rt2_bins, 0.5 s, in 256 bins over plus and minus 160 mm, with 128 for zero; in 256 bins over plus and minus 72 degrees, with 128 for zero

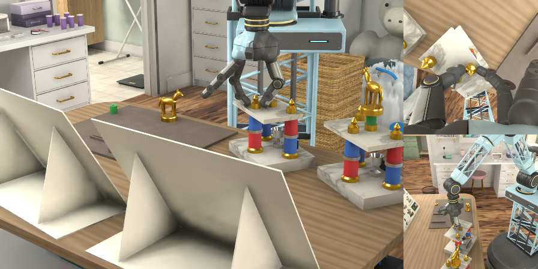R 721 -41 169, 0 -1 -100, -21 -98 0, 23, tips 0 -24 176, 30 124 158, 0 22 178, -30 125 157. Camera 2351 1 659, -94 -10 -34, -10 99 -2

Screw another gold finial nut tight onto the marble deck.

0 128 128 128 128 128 94 248 128 137 124 128 118 135 128 112 121 128 120 134
